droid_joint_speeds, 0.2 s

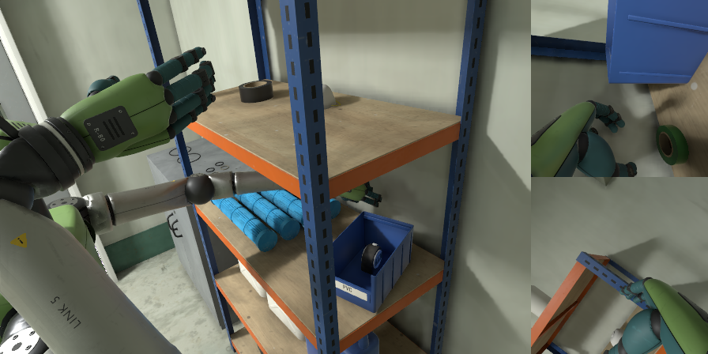R joints 97 52 -6 125 74 -88 129, 322 -218 660, 43 89 14, 88 -45 12, 96, tips 15 -12 123, 21 106 124, 4 106 125, -13 107 122, -28 104 102. L joints 82 12 -81 33 81 -24 -55, 884 132 100, 69 24 -68, -47 87 -17, 54, tips 15 -12 125, 24 -81 126, 7 -81 126, -10 -40 66, -21 -39 59. Camera 286 -677 717, 28 85 -44, 91 -38 -14

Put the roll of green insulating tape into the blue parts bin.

[0.00, 0.00, 0.00, 0.00, 0.00, 0.00, 0.00, 0.00, 0.000, 0.000, 0.000, 0.000, 0.000, 0.000, 0.000, 0.000, 0.000, 0.000, 0.000, 0.000, 0.000, 0.000, 0.000, -0.02, 0.01, 0.01, 0.00, 0.00, 0.02, -0.02, 0.43, 0.000, 0.000, 0.000, 0.000, 0.000, 0.000, 0.000, 0.000, 0.000, 0.000, 0.000, 0.000, 0.000, 0.000, 0.000]
